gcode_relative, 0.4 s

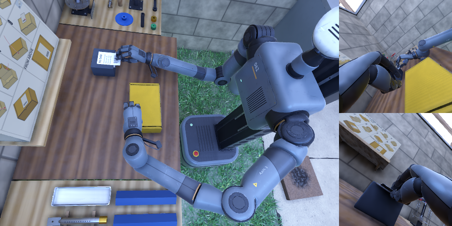R 668 -311 840, 91 -9 -41, 41 -4 91, 0, tips 17 42 123, 24 54 125, 6 54 124, -13 53 121. L 600 16 907, 4 -57 -82, -5 82 -57, 4, tips 17 -36 123, 24 -57 124, 6 -57 124, -14 -64 122. Base. Camera 601 321 1636, -19 -36 -91, -98 10 16

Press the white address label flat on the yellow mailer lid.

T1 G91 G1 X2.1 Y-6.5 Z24.6 A-0.2 B1.2 C-0.6 S0.0
T2 M100 (ring) 1.0 5.4 -0.7
